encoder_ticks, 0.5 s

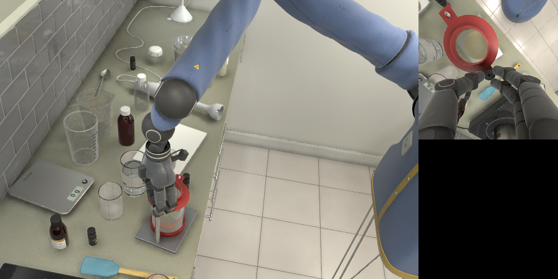R joints 115 5 -118 93 -63 23 46, 761 121 1087, 0 1 -100, -66 75 1, 13, tips 0 -19 176, 15 18 178, -15 16 178. Torso joints 773. Base. Camera 559 892 2022, 8 -75 -66, -98 -18 8
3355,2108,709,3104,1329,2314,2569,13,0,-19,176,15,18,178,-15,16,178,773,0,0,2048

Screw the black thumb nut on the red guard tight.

3418,2066,611,3114,1445,2367,1939,0,0,-14,175,15,15,177,-15,14,177,774,0,0,2048
